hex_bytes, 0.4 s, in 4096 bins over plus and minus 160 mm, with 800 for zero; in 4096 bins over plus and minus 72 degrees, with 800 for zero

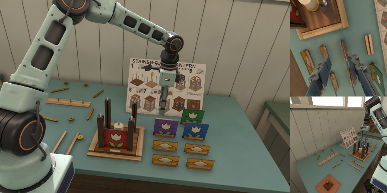R 111 477 723, 0 100 -1, 7 1 100, 42. Base. Camera 657, 4 51 86, 100 -8 0

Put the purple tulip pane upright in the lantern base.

6A28E69507F97FA7FFB22800800800
